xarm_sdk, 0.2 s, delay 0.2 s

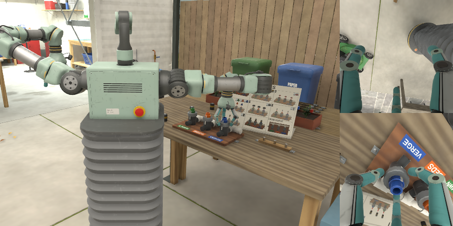R 335 -500 91, -1 1 -100, 58 81 0, 61, tips 0 -39 146, 34 18 146, -33 20 146. L 333 385 313, 0 0 -100, 0 -100 0, 142, tips 0 82 147, 71 -41 147, -71 -41 147. Base. Camera -1132 -149 644, 95 -3 -32, -3 -100 2
right.set_servo_cartesian([335.5, -500.3, 90.8, 179.9, -0.4, 144.3])
right.set_gripper_position(367)
right.move_thumb(0.0, -39.0, 146.3)
right.move_index(34.4, 17.6, 146.1)
right.move_middle(-33.0, 19.8, 146.5)
left.set_servo_cartesian([333.4, 385.3, 312.9, 179.9, 0.1, 0.0])
left.set_gripper_position(850)
left.move_thumb(0.0, 82.0, 146.6)
left.move_index(71.1, -41.1, 146.5)
left.move_middle(-71.1, -41.0, 146.5)
base.move(0.0, 0.0, 0.0)

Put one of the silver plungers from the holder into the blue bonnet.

right.set_servo_cartesian([335.4, -500.3, 97.4, 179.9, -0.4, 144.3])
right.set_gripper_position(399)
right.move_thumb(0.0, -41.3, 146.3)
right.move_index(35.8, 20.1, 146.1)
right.move_middle(-36.1, 21.2, 146.5)
left.set_servo_cartesian([333.6, 385.2, 312.9, 179.9, 0.1, 0.0])
